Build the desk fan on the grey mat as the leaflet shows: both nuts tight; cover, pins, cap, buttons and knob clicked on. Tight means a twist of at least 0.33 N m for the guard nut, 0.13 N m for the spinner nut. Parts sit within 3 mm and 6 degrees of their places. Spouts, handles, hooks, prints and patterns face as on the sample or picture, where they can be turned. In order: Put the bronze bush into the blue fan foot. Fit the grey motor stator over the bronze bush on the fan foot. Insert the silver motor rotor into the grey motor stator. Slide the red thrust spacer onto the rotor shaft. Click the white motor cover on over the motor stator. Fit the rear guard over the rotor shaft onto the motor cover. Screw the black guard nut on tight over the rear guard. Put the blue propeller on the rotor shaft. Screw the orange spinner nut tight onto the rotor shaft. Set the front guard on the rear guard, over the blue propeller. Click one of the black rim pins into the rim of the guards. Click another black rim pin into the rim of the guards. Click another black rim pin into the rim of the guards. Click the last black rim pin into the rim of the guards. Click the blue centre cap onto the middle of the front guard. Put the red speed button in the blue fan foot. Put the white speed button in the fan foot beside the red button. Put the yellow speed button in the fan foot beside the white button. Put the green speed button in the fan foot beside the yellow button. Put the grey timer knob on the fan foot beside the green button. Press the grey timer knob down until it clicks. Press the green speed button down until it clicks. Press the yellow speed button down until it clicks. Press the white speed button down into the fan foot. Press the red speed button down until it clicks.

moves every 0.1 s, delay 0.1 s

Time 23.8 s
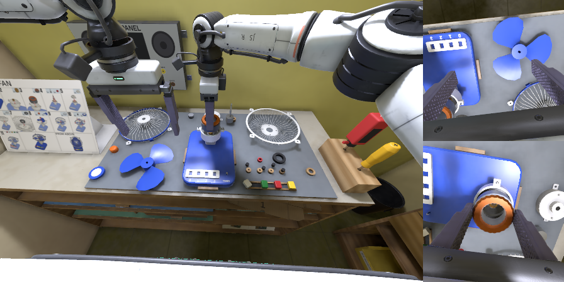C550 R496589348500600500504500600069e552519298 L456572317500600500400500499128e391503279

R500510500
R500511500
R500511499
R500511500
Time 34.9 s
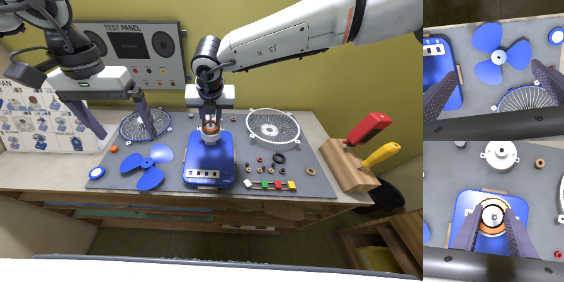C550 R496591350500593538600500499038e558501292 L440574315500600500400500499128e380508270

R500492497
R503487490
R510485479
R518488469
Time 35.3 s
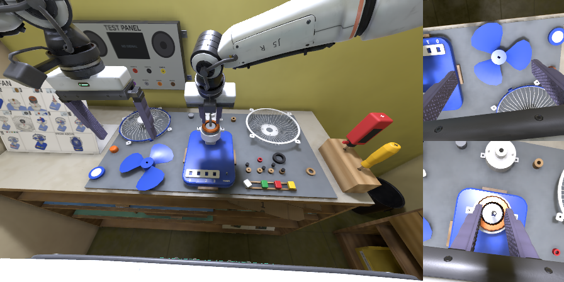C550 R497587346500593538600500499038e562497289 L440574315500600500400500499128e380508270

R524495463
R527501461500498500500
R530505462499495500500
R533508465499491499500
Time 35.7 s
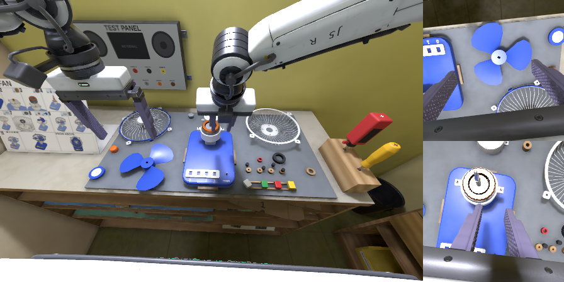C550 R508585330499592539600501501038e576490282 L440574315500600500400500499128e380508270

R536510469499488499500e542498482
R538512475499486499500e546504480
R541514481499485499500e554519481
R542517489499485500500e561538482
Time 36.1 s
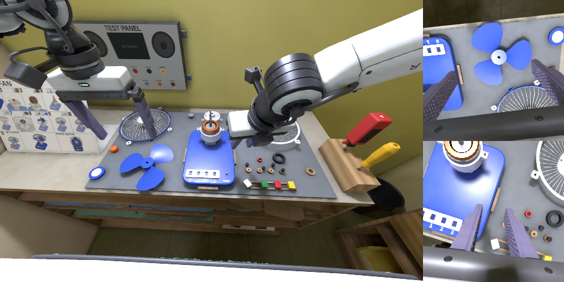C550 R525590318492592537598500520038e597494273 L440574315500600500400500499128e380508271

R542520499499486500500e561551481
R540522507499487499500e548549480
R535522512500489499500e534539480
R525521513500492499500e520530488
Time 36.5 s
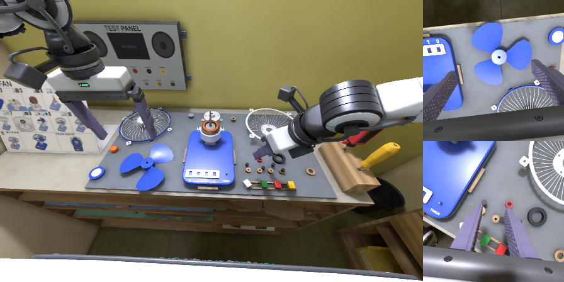C550 R542599318484593534591501541038e619514264 L440574315500600500400500499128e380508270

R514520511500495499500
R506517508
R501512505
R499506503e499506504
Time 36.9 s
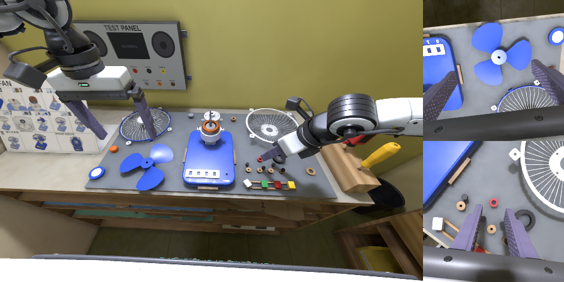C550 R548607322483593533589500546038e621520265 L440574315500600500400500499128e380508270

hold
R500500500
hold
hold
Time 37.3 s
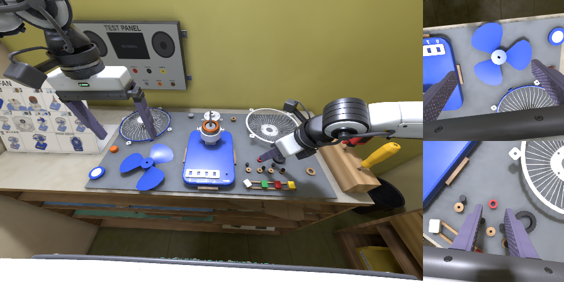C550 R548608323483593533589500546038e621521265 L440574315500600500400500499128e380508271

R499504502
R497508505
R495514508
R494518510
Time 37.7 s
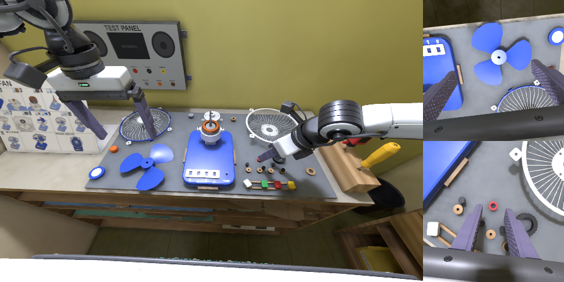C550 R546612325483593533589500546038e619522268 L440574315500600500400500499128e380508271

R495519509
R496516506
R498511504
R499506502
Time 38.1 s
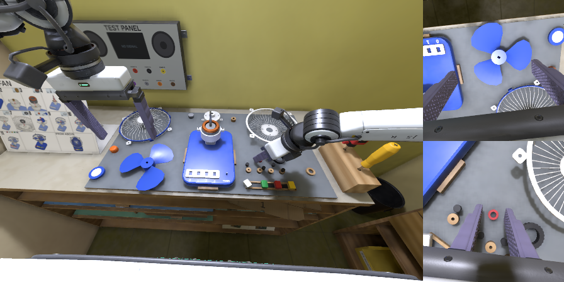C550 R545619328483593533589500546038e616525272 L440574315500600500400500499128e380508270

R500503501
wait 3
R500500500500500500462
hold
hold
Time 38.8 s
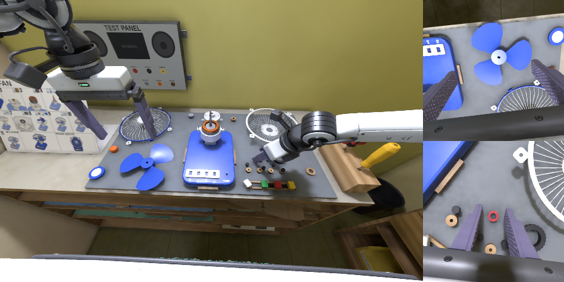C550 R545619328483593533589500546038e616526273 L440574315500600500400500499128e380508270

hold
hold
hold
R500496500
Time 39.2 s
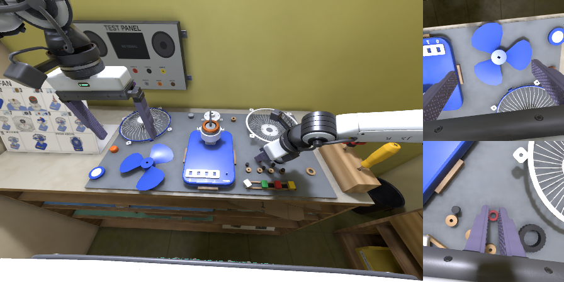C550 R545619328483593533589500546016e616526273 L440574315500600500400500499128e380508270

R500491500
R496483502e499489499
R491473504e496485501
R484465507e491482505
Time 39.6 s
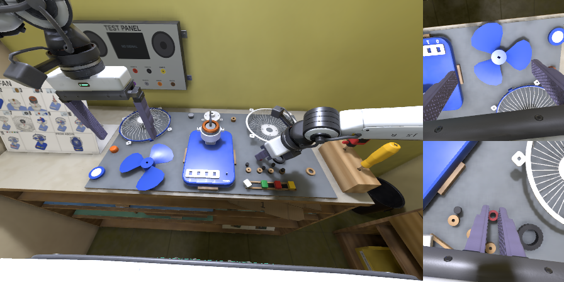C550 R543614329483593533589500546016e615522272 L440574315500600500400500499128e380508271

R477463510e485480510
R472463513500499500500e480480513
R469464513e477481514
R469466513e476483514
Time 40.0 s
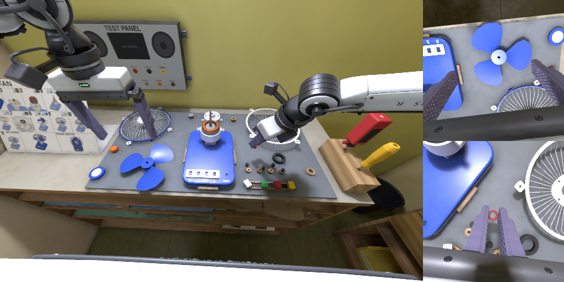C550 R533597333483593533588500547016e607513278 L440574315500600500400500499128e380508271

R469467514e474484514
R468467514e472485513
R467468515e471486512
R466469515e469487512
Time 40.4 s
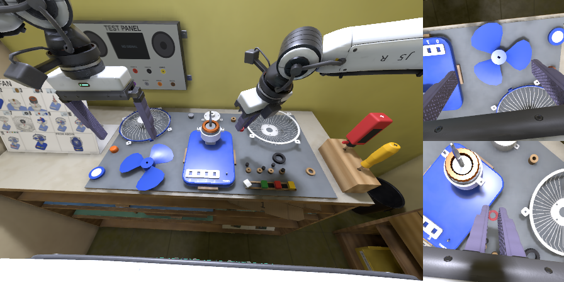C550 R519582339483593533588500547016e594506284 L440574315500600500400500499128e380508271

R465470515
R466473514
R468478514
R473487512
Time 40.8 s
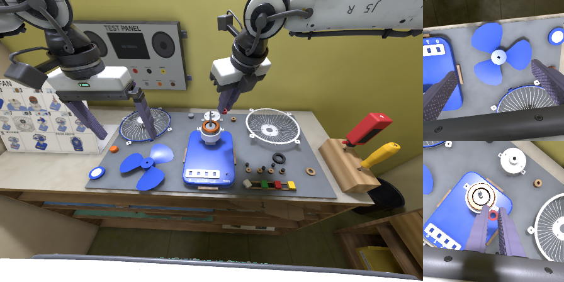C550 R503570346483593532588500547016e579502289 L440574315500600500400500499128e380508271

R479498509
R487505506
R495507503
R500506501
